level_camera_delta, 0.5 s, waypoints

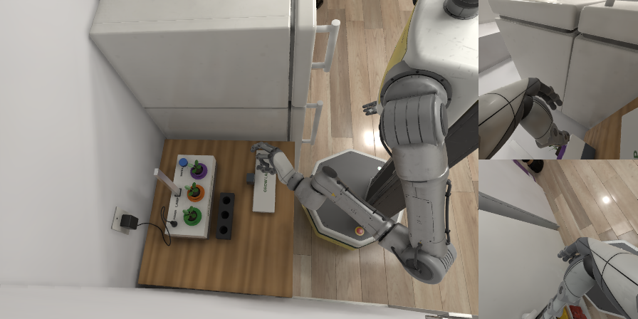R 404 1242 732, -95 29 -13, 17 81 56, 104, tips 9 -10 133, 25 112 135, 7 113 135, -11 113 131. L -63 1025 433, -80 50 32, 18 72 -67, 54, tips 13 -16 134, 26 -86 136, 7 -86 135, -11 -44 71. Base. Camera 2046, -12 92 39, 99 13 0

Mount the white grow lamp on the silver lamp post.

R501500501t500500500i500500500m500500500r500500500 L526532503447520499501t500500500i500500500r500500500
